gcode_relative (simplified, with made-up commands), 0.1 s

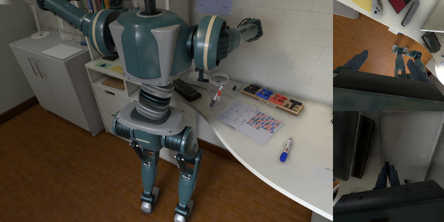R 456 -83 59, 1 0 -100, 100 2 1, 10. L 313 337 354, 0 0 -100, 0 -100 0, 110. Base. Camera -684 -364 756, 71 33 -63, 38 -92 -5

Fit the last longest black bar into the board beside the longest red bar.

T1 G91 G1 X-4.8 Y-21.5 Z3.7 A-0.1 B0.4 C-0.8 S0.4
